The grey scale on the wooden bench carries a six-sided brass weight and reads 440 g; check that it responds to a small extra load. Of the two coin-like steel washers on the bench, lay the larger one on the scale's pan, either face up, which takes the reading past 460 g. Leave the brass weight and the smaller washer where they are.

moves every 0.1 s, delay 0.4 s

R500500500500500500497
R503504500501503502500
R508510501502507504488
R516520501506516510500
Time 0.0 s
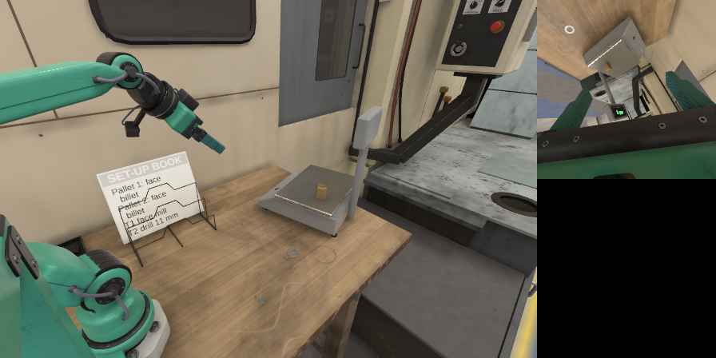C529 R462550393542569559438474574110

R525531502511526516490
R532540503516535523500
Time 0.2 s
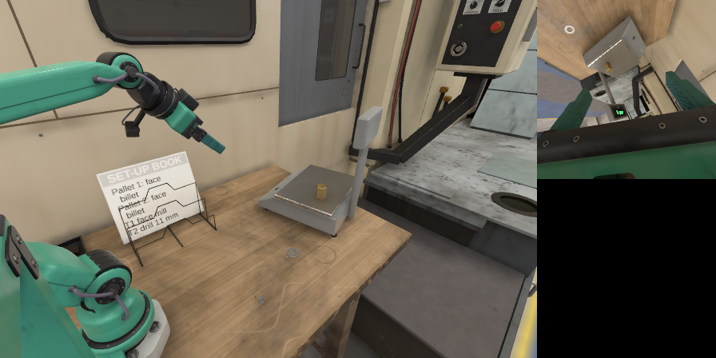C529 R462550393542569559438474574109

R536546503520541526490
R538549503522545528500
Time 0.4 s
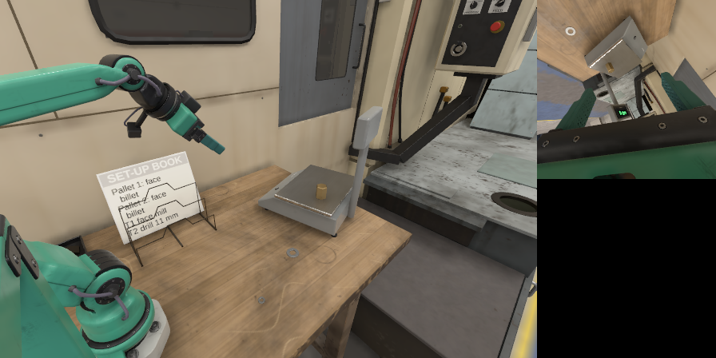C529 R464552393542569558442471576098

R539551502524546529490
R539552502525547528500
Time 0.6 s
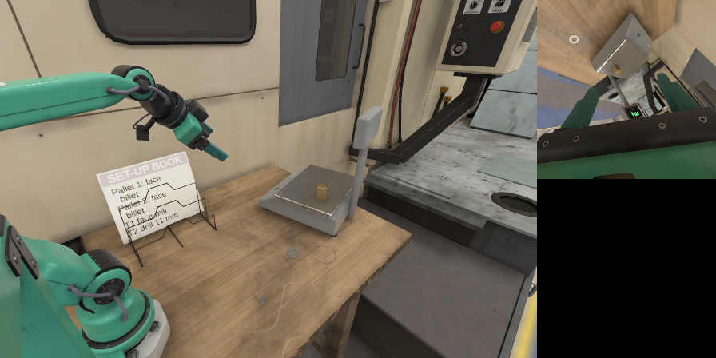C529 R468557394544570556458461582088

R538552502526547527491
R538553503527546527500
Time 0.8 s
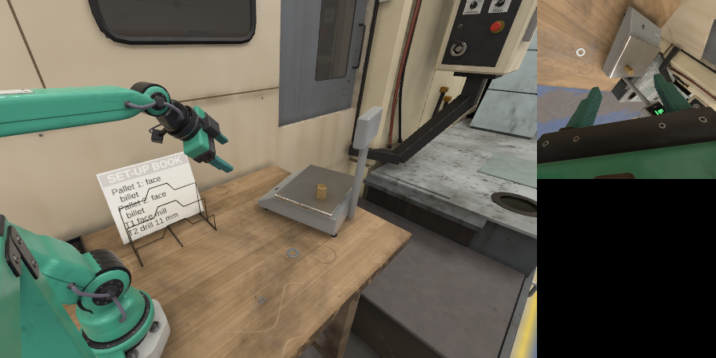C529 R474565395547571553485447583078

R538553503528546526500
R537554504529546525500
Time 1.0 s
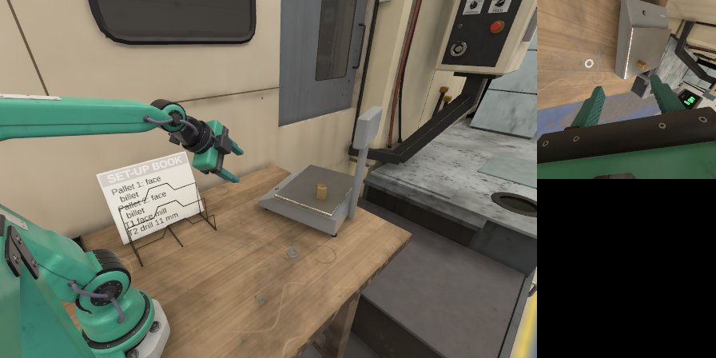C529 R480573395548571550517436575068

R536555503530546525500
R535556503530546525500
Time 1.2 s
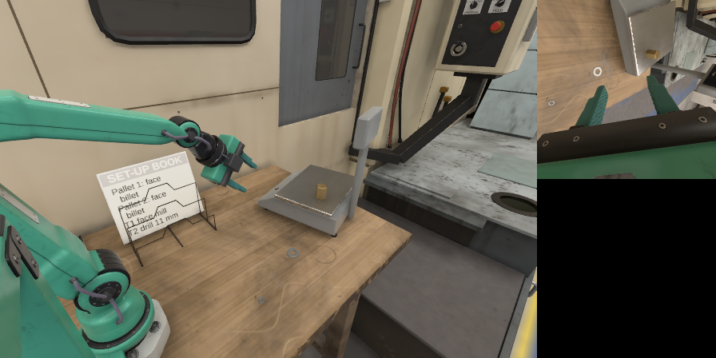C529 R487582396550572548545431556059

R535557504531545524500
R533559504531545524500
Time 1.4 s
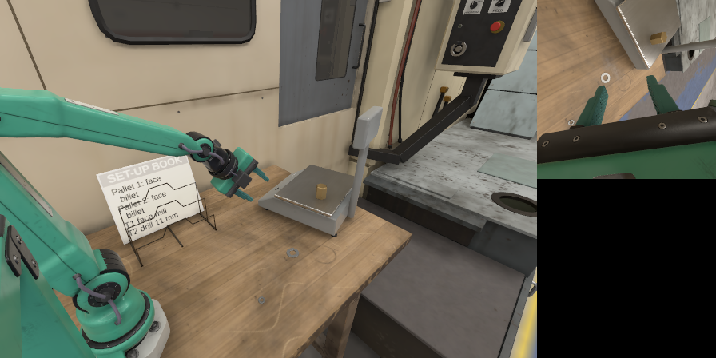C529 R493591396552572546567432530059

R532560505532545524500
R530563505530542522500
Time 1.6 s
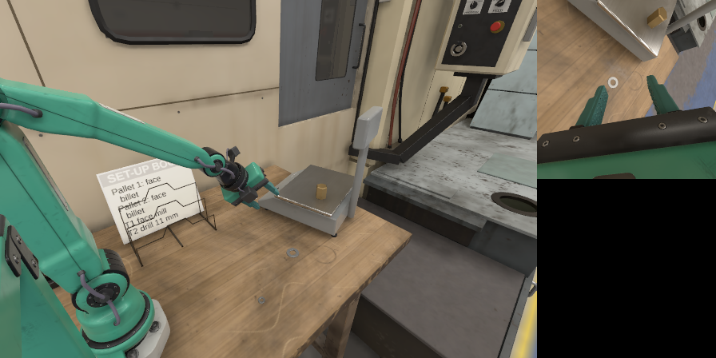C529 R499600397554572544580440500059

R530566506526536519500
R525565505519526513500
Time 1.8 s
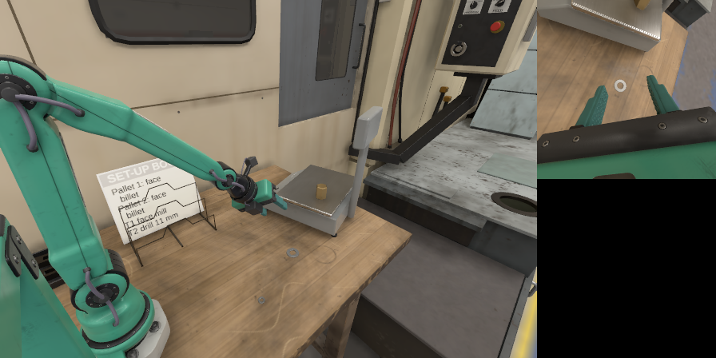C529 R505610398555572543584455469059

R520560505511515507500
R513547504505507503500
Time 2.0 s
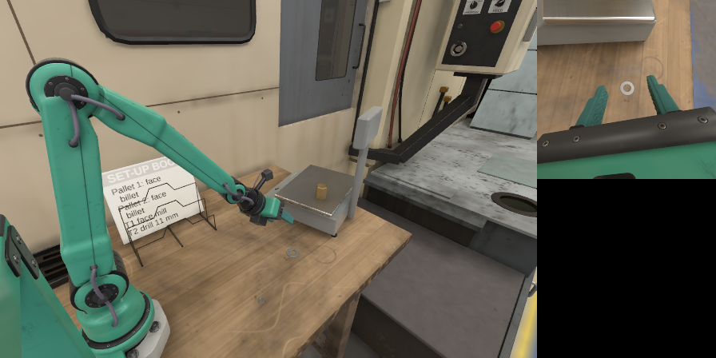C529 R510620399556572542577475441059

R508533503
R504519502
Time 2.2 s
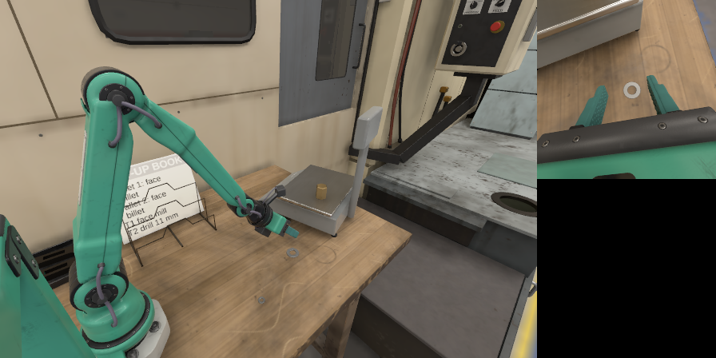C529 R515631400556572541565492424059

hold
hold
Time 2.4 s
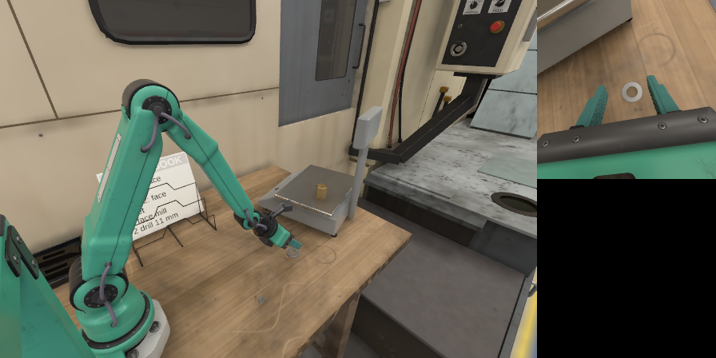C529 R518641400557572540558499419059

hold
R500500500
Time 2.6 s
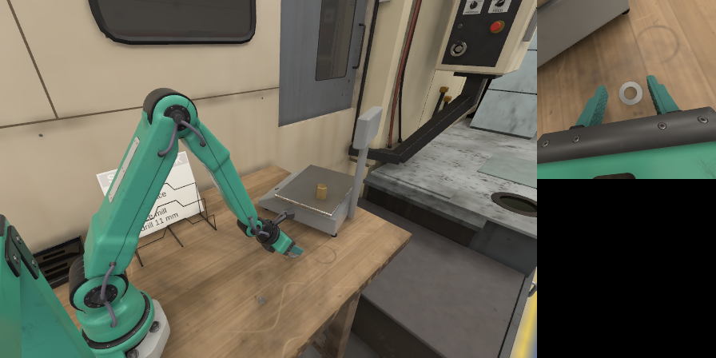C529 R519646401557572540557500418059

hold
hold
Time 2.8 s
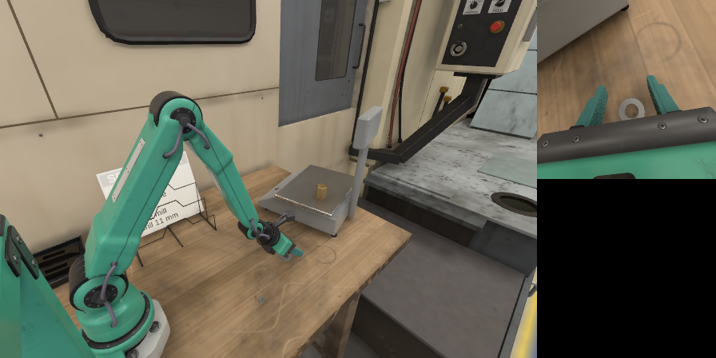C529 R519648401557572540557500418059

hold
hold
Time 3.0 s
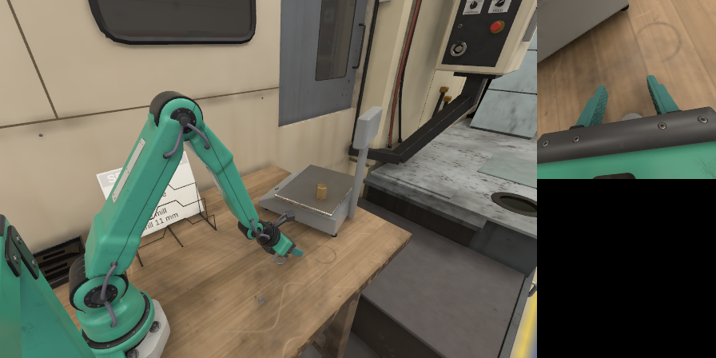C529 R519648401557572540557500418059

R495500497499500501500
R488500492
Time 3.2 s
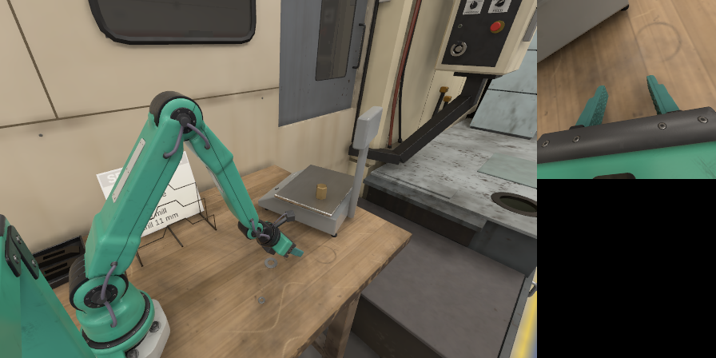C529 R519648401557572540557500418059

R475500485497499503500
R464501478496499504500
R458500475496499506500
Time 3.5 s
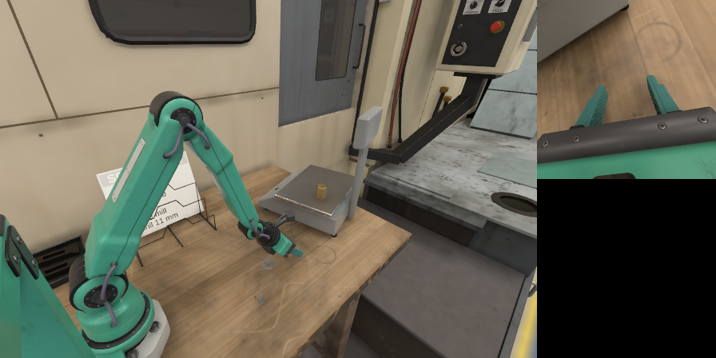C529 R519648401557572540557500418059

R458501474496499506500
R466501479497499505500
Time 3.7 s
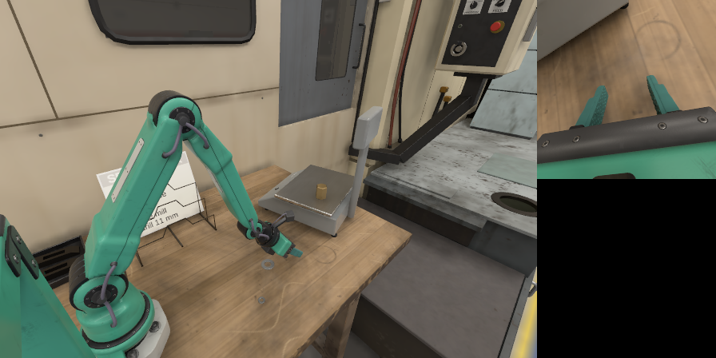C529 R518648400557572540557500418059

R476501485497499503500
R487501492
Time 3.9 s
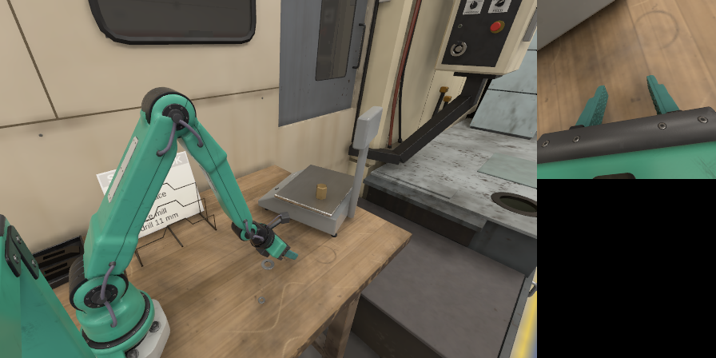C529 R513648397555574539558500418059

R494500497
R498500499
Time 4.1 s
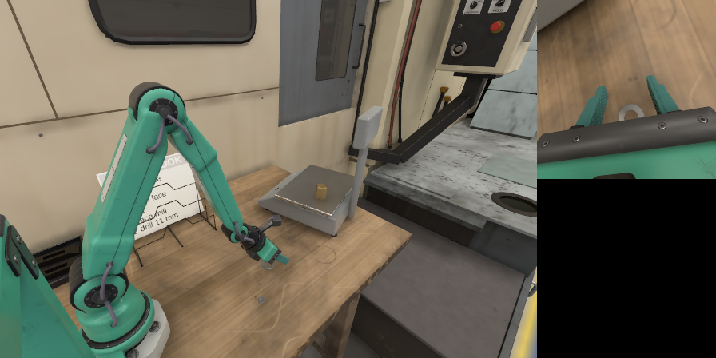C529 R506648393552577537558500419059

hold
hold
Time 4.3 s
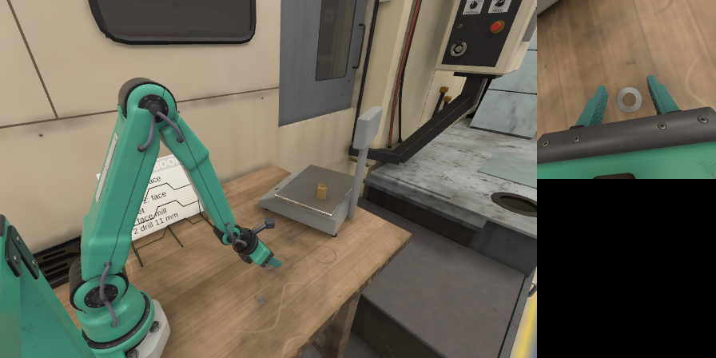C529 R501648390550579536559500419059

R500501500
R500503501
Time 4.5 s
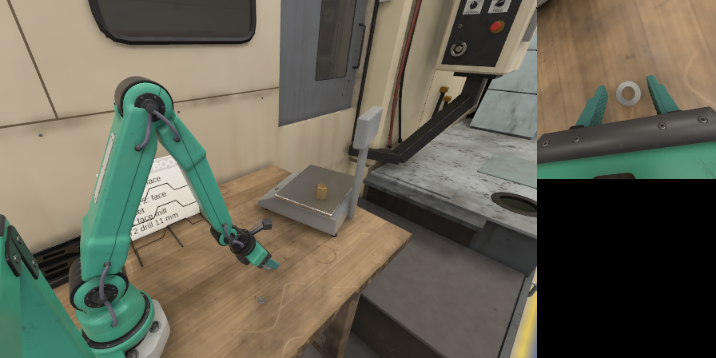C529 R499648389550579536559499419059

R501505501501501500500
R501506501
R501506501
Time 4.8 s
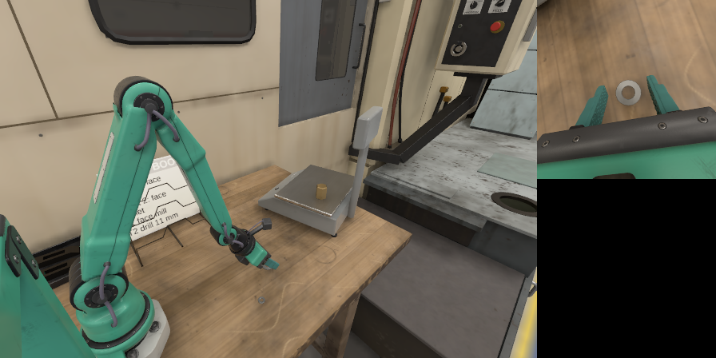C529 R499648389550579536559499419059

R500506500
R500505500
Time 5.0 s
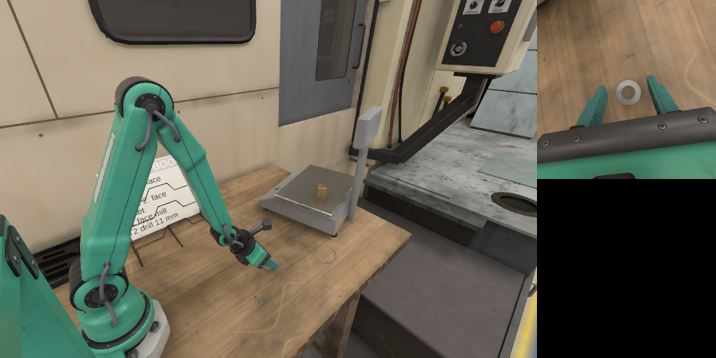C529 R499648389550579536559500419059

R500504500
R500503500
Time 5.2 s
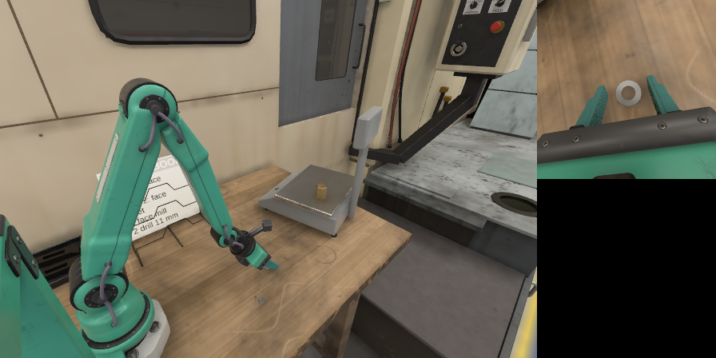C529 R499649389550579536558500419059

R500503500
R500503500
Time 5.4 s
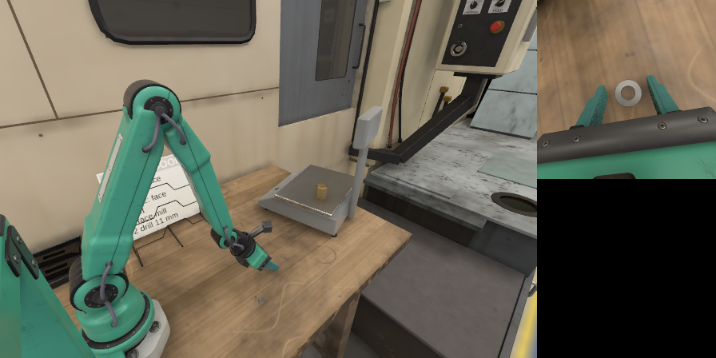C529 R499650389550579536558500419059

R500504500
R500500500
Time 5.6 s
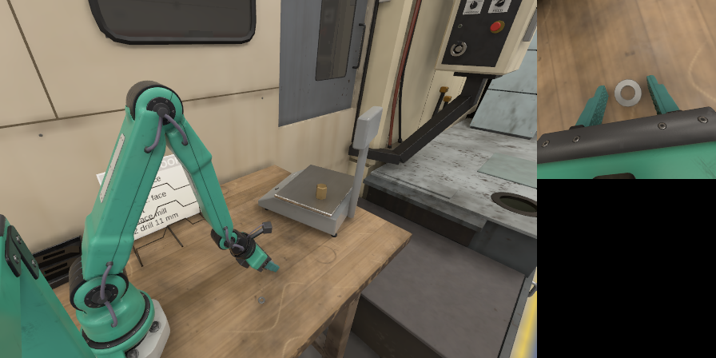C529 R499651389550579536558500419059

hold
hold
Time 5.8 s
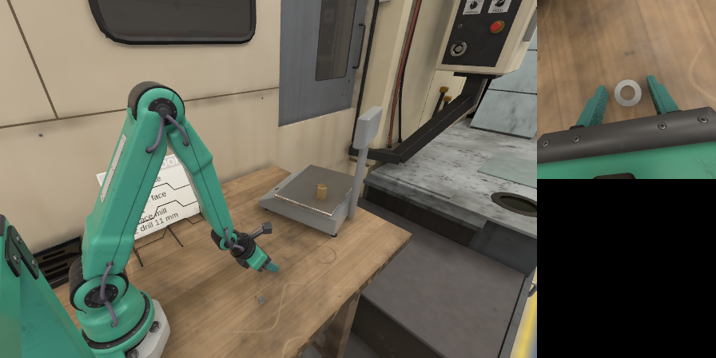C529 R499651389550579536558500419058

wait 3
R499500500500500501474
hold
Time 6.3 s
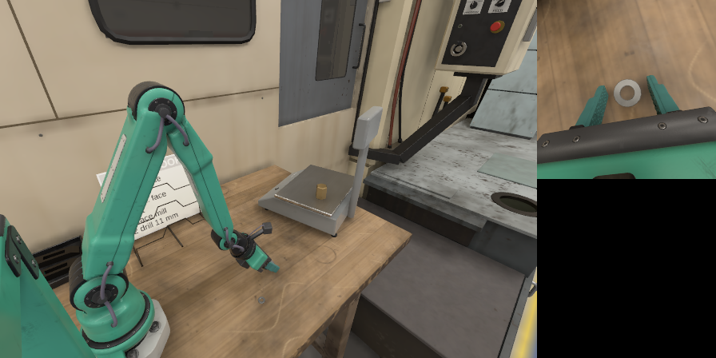C529 R500651389550579536558500419059

hold
hold
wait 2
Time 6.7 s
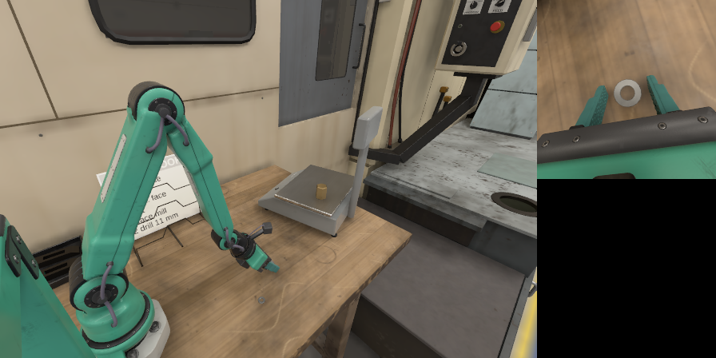C529 R499651389550579536558500419059

R500500500500500500490
hold
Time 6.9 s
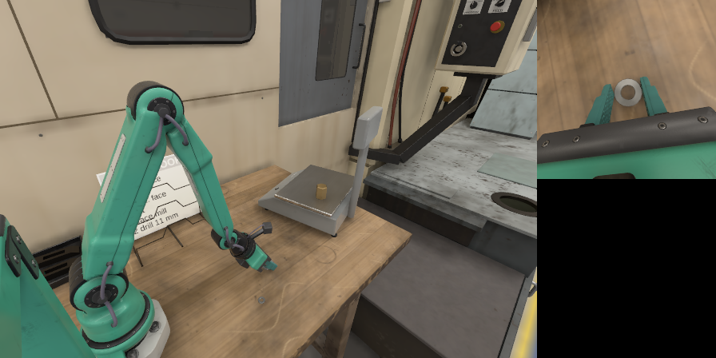C529 R499651389549579536558500419040

hold
R501493501
R501484502
R502468506500499500500
R503454510500498499500
R507442518501497499500
R509438526501496499500
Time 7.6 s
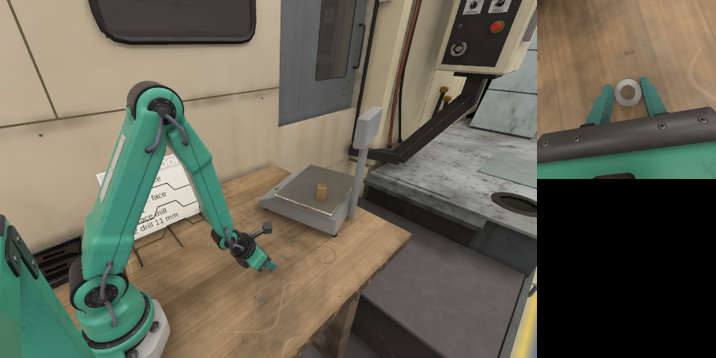C529 R499651389549579536558500419040

R514440537501494498500
R516447546501493498500
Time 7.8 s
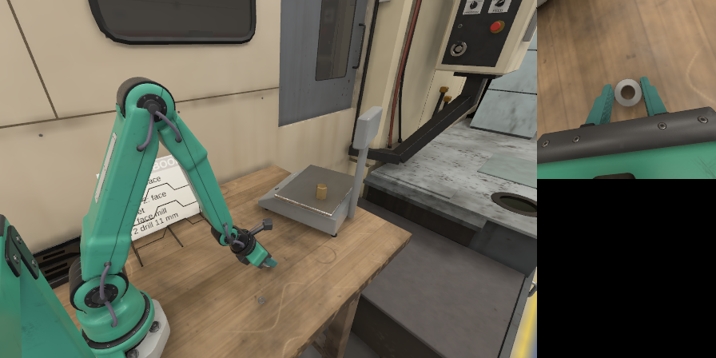C529 R500647389549579536558500419040

R520458556502492498500
R522469563502493498500
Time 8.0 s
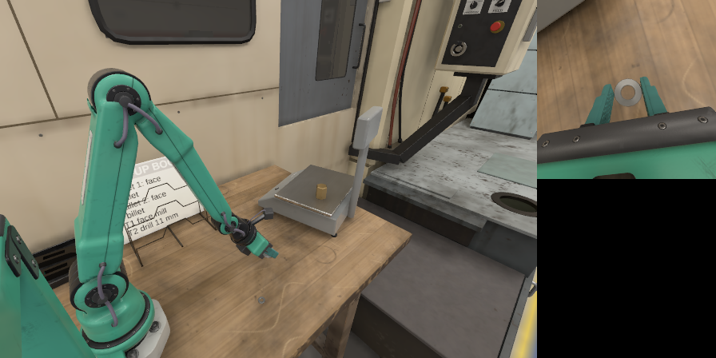C529 R500638392549579537560500420040

R524481568503493497500
R524489570503493497500
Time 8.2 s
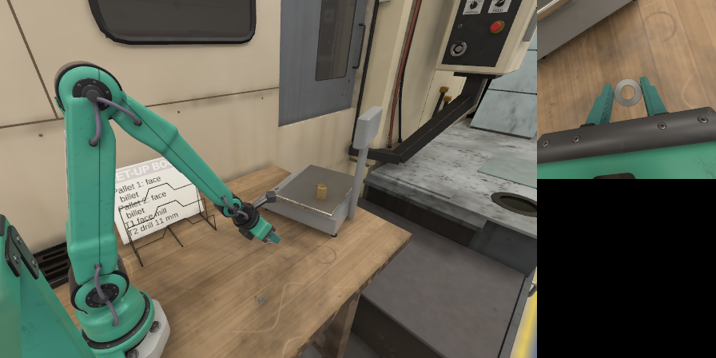C529 R502628397549578538562500421040

R525496570503493497500
R525500570503493497500
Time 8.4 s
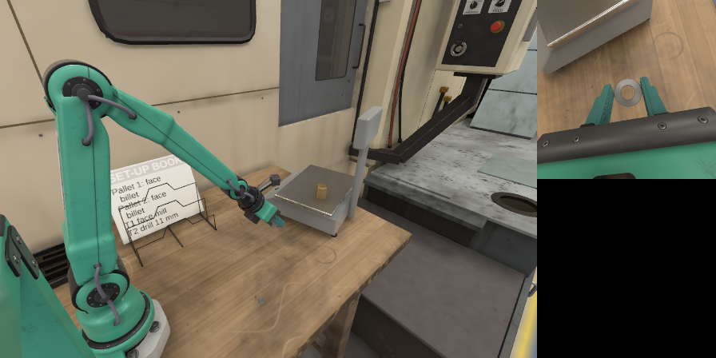C529 R506620405548578541565500424040

R525505569503494497500
R524508566503495497500
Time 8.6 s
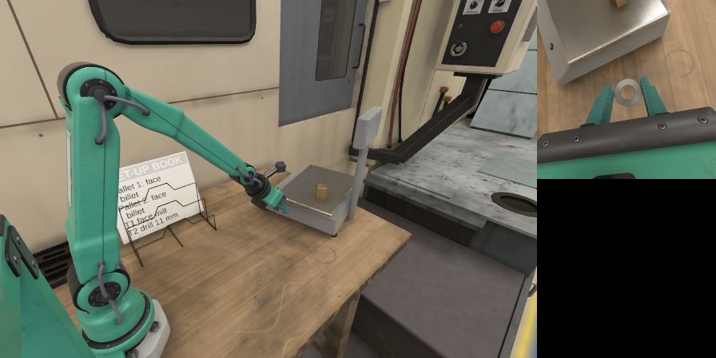C529 R510616416547577544568500427040

R520513558503496497500
R517515547503497498500
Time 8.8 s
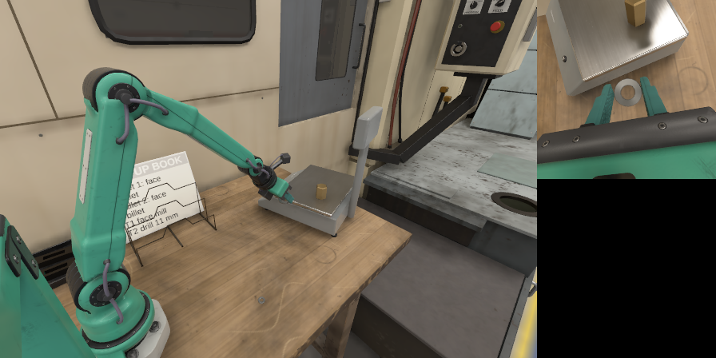C529 R514615428546575547571500430040

R511516533502498498500
R507513521
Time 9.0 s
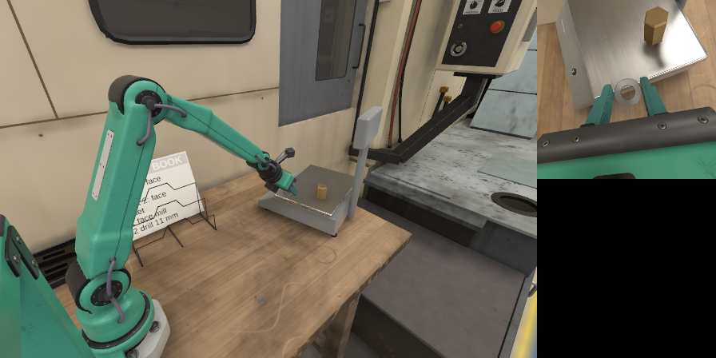C529 R518615439546574550574500432040

R504509510
hold
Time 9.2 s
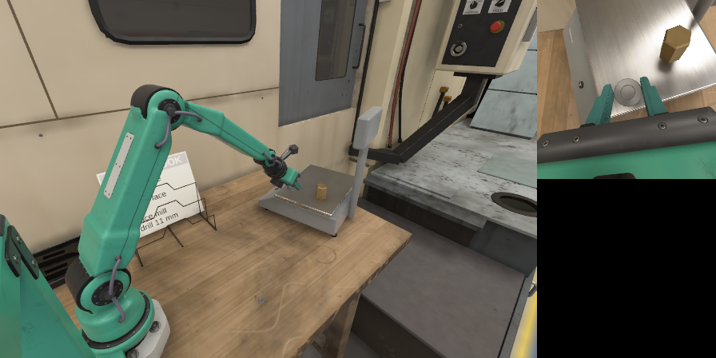C529 R522617450545573552575500434040

R500502501500500500500
R500500500
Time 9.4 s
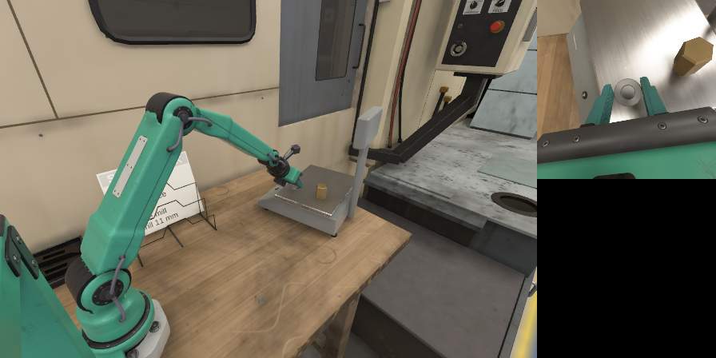C529 R524619456545571553576500435040

hold
hold
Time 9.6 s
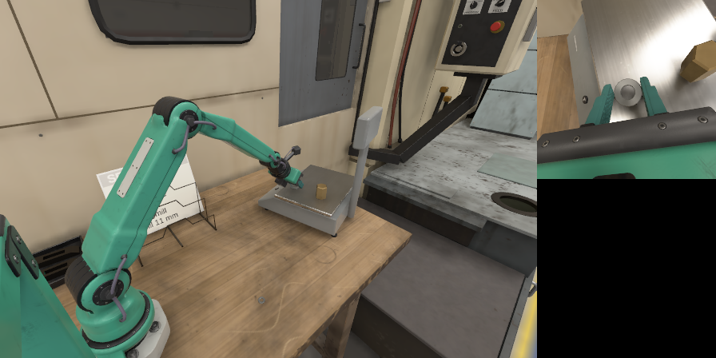C529 R525621459545571554577500436040

R500501500
R500503499
R501504499
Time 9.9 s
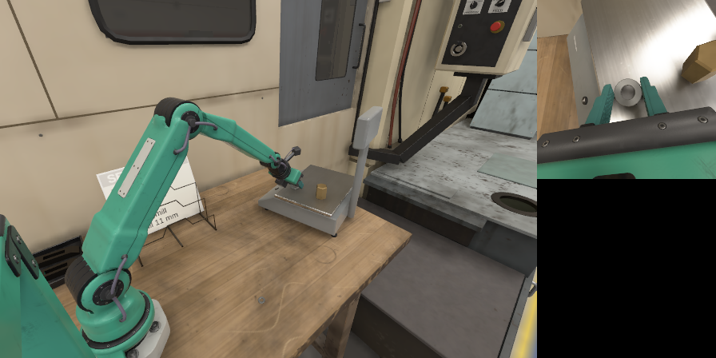C529 R525622459545571554577500436040

R501505499
R501505499
R501506500
R500506500
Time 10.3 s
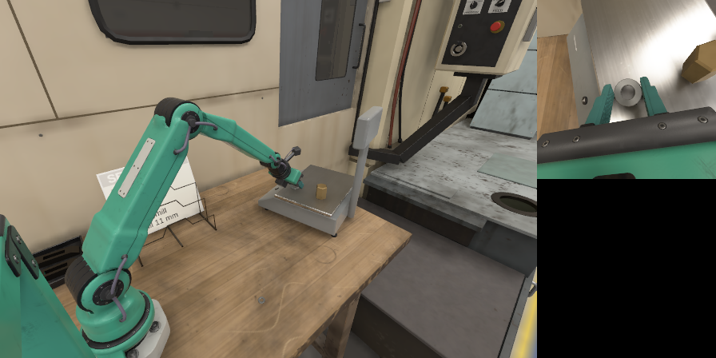C529 R525622459545571554577500436040

R500505500
R500504500
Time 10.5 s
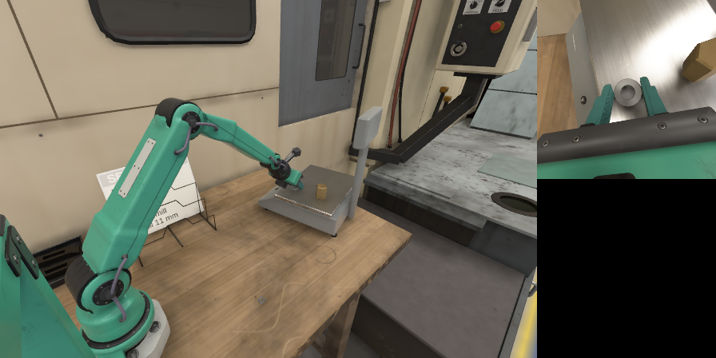C529 R526623459545571554577500436040

R500504500
R500505500
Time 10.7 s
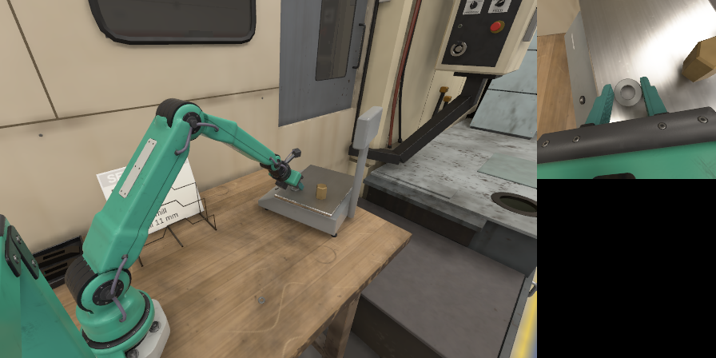C529 R526624459545571554577500436040

R500505500
R500500500
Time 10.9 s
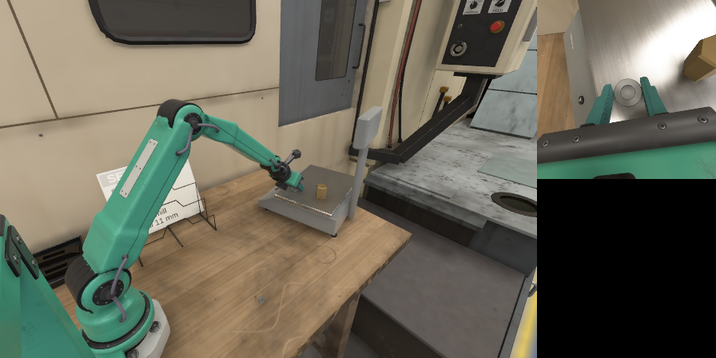C529 R526624459545571554577500436040

hold
R500500499
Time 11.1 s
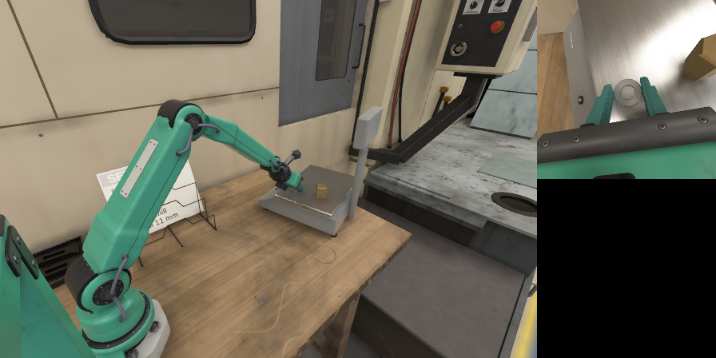C529 R526625459545571554577500436040

hold
hold
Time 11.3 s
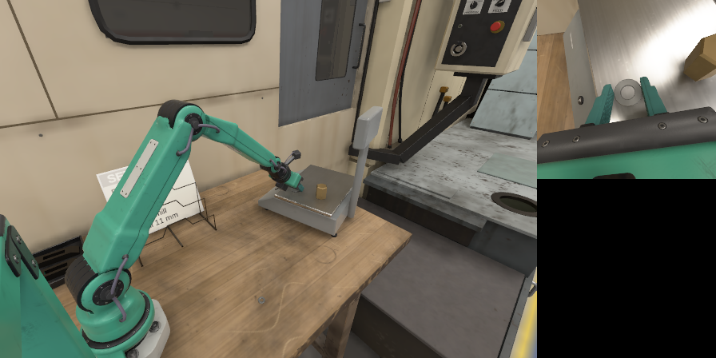C529 R526625459546571554577500436040

hold
R500500500500500500519
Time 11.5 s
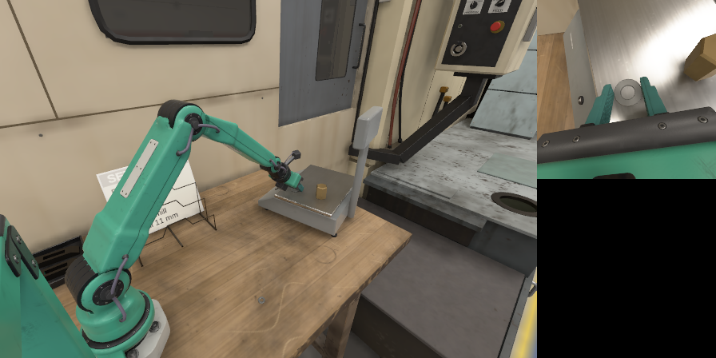C529 R526625459545571554577500436040

hold
hold
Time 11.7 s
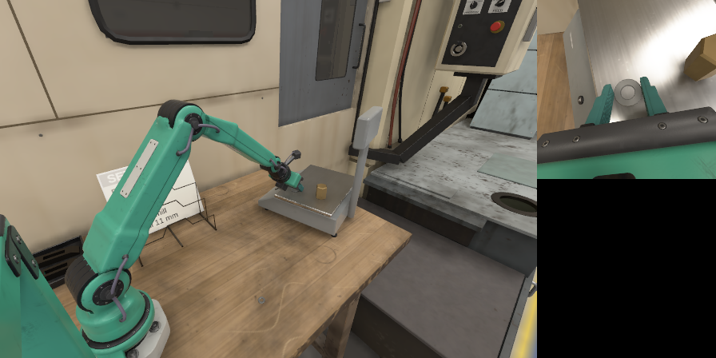C529 R526625459545571554577500436040

hold
R500498500
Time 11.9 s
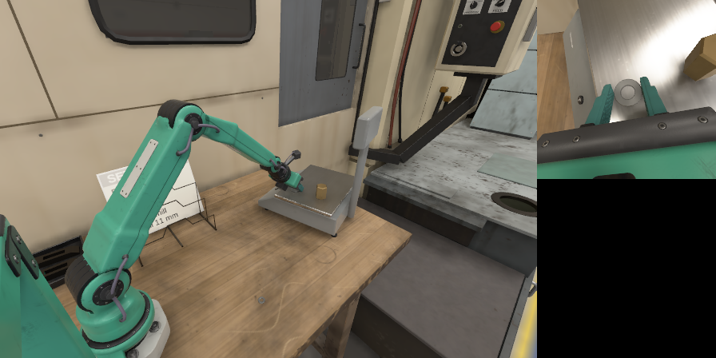C529 R526625459545571554577500436040

R500494499
R499486498
